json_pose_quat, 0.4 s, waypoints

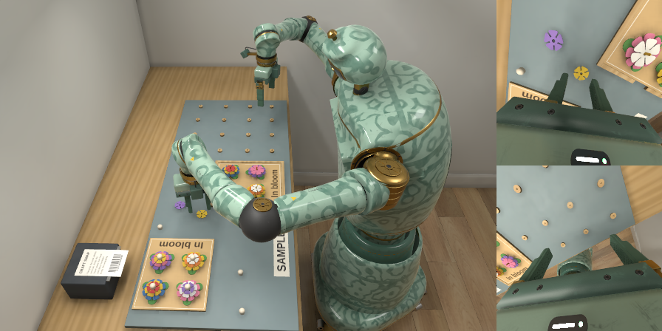R 405 -295 141, -1 -1 -100, -32 -95 1, 110. L 596 157 55, -1 1 -100, -97 -23 0, 42. Base. Camera 407 907 924, 4 -73 -68, -100 -4 -2
{"right": {"position": [0.405, -0.295, 0.141], "rotation": [0.004, 0.987, -0.162, -0.003], "gripper": 0.110}, "left": {"position": [0.596, 0.157, 0.055], "rotation": [0.001, -0.785, 0.620, 0.004], "gripper": 0.042}, "base": [0.000, 0.000, 0.000]}

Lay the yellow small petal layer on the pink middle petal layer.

{"left": {"position": [0.593, 0.153, 0.025], "rotation": [0.000, -0.782, 0.623, 0.005]}}
